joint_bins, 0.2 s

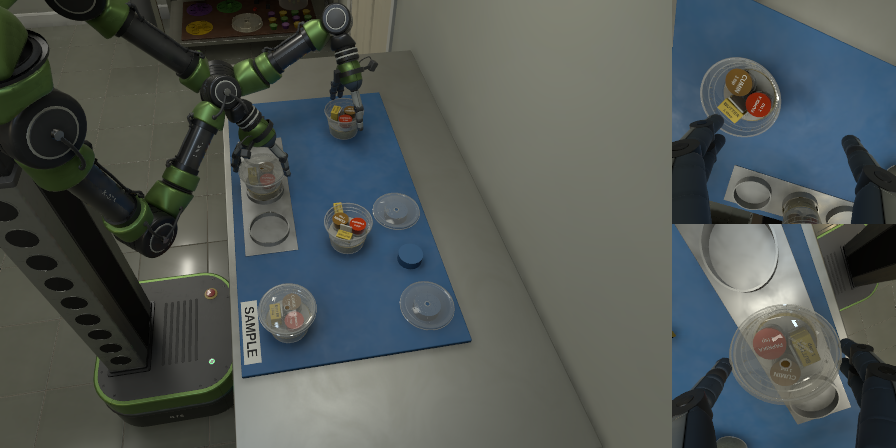R joints -50 9 117 -39 -105 -128, 406 57 103, 0 0 -100, -94 34 0, 115, tips 0 -66 147, 12 67 148, -12 67 147. L joints 5 34 87 40 -106 117, 658 204 148, 1 2 -100, 28 -96 -1, 126, tips 0 73 145, 12 -72 146, -12 -72 146. Torso joints 629. Base. Camera 425 -849 985, 12 61 -78, 99 -17 2

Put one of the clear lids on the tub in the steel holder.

128 128 128 128 128 128 227 128 120 127 128 135 127 128 135 127 128 128 128 128 128 128 255 128 128 128 128 128 128 128 128 128 128 128 128 128
